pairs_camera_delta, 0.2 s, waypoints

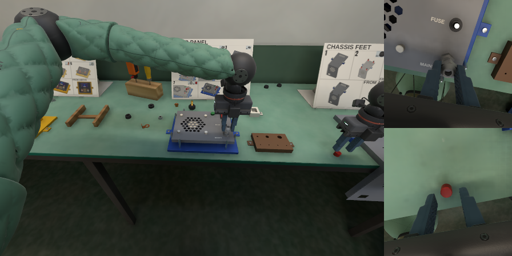R 532 69 565, 0 75 66, 100 3 -4, 34. L 129 -2 577, 0 75 66, 100 3 -4, 21. Base. Head 3 41. Camera 469, 0 -75 -66

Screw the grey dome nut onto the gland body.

R: position x=-2 y=-1 z=+1 | L: position x=-1 y=+0 z=+1 rotation rx=-0.1 ry=+0.0 rz=+0.0 grip=-21 | base forward=+0 left=+0 turn_left=+0.0 | head pan=+0.1 tilt=+0.0
